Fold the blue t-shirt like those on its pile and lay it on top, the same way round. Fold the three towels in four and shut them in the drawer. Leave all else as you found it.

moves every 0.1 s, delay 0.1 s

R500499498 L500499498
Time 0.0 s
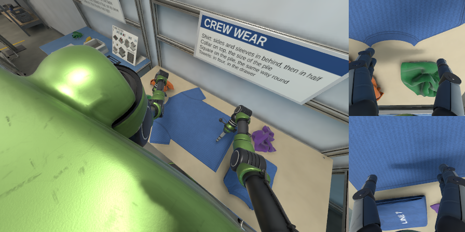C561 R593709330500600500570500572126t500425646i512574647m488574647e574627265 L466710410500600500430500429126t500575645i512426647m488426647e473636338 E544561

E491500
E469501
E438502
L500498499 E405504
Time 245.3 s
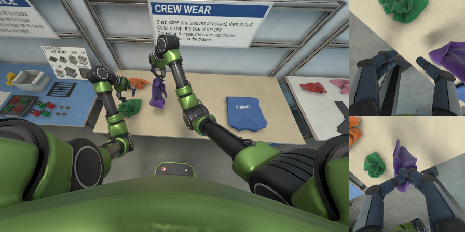C563 R478634385500600500591500458000t500490641i512492642m488505646e526620309 L427655364500600500580500560040t500529646i512472646m488471646e435647285 E503563

R502525499e500525502 L501525499e500527501
R502526499e500526502 L501525499e500527501
R502527498e500526501 L501527499e500527500
R501526498e500526501 L502526499e500527500
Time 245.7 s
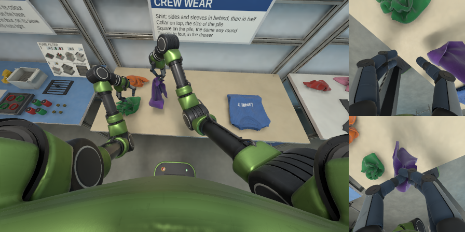C563 R478633385500600500591500458000t500490641i512492642m488505646e526620309 L427655364500600500580500560040t500529646i512472646m488471646e435647285 E503563

R501526498m500475485e500526501 L502526499e500527500
R501525499e500525502 L501525499e500527501
R501525499e500525502 L501525499e500527501
R501524499e500525502 L501525499e500527501
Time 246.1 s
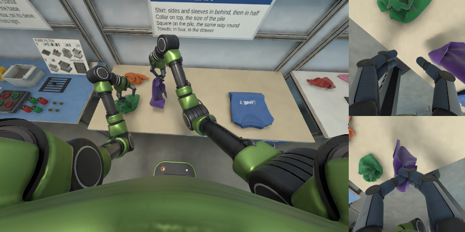C563 R478634385500600500591500458000t500490641i512492642m488504646e526620309 L427655364500600500580500560040t500529646i512472646m488471646e435647285 E503563

R501521499e499524503 L501521499e499526503
R501515498e499519503 L501515498e499521504
R501508498 L501508498
hold
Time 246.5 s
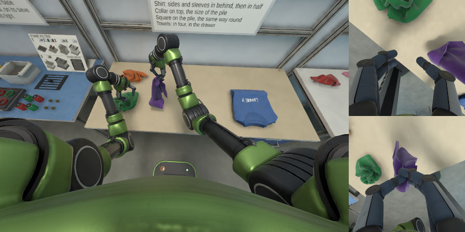C563 R478632385500600500591500458000t500490641i512492642m488504646e526620310 L427654364500600500580500560040t500529646i512472646m488471646e435647285 E503563

hold
hold
L501500499
R502501499
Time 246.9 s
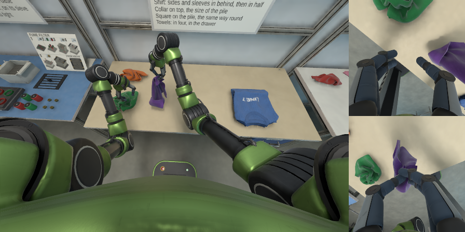C563 R478632385500600500591500458000t500490641i512492642m488504646e526620310 L427653364500600500580500560040t500529646i512472646m488471646e435646286 E503563

R506504499
R511507499
R515510498500501500500
R517512498
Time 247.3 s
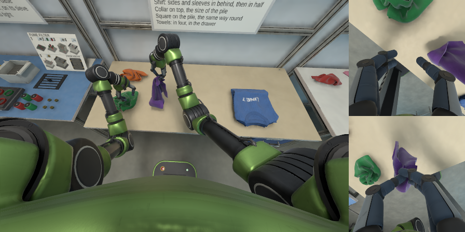C563 R479633385500600500591500458000t500490641i512492642m488504646e527620309 L427653364500600500580500560040t500529646i512472646m488471646e435646286 E503563

R518514498
R519515498500501500500
R521517498
R522518498500501500500
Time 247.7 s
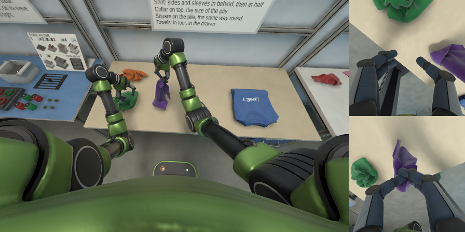C563 R485637385500600500590500457000t500490641i512492642m488504646e530624308 L427653364500600500580500560040t500529646i512472646m488471646e435646286 E503563

R524520497500501500500
R525521497
R527523497500502500500
R527524498
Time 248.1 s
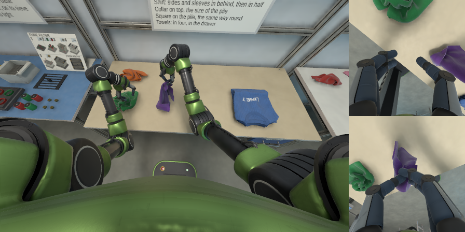C563 R492644385500600500590500456000t500490641i512492642m488504646e534628305 L427653364500600500580500560040t500529646i512472646m488471646e435646286 E503563

R528527498500502500500
R529528498
R530531497500502500500
R532532496
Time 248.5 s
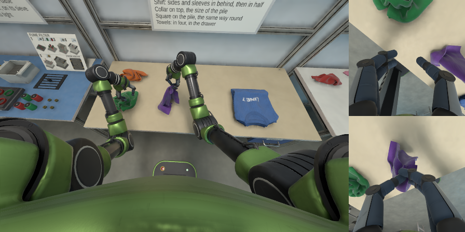C563 R501653384500600500589500454000t500490641i512492642m488505646e539633301 L427653364500600500580500560040t500529646i512472646m488471646e435646286 E503563

R532533496501502500500
R533534496501502500500
R533534496500503500500
R533534497
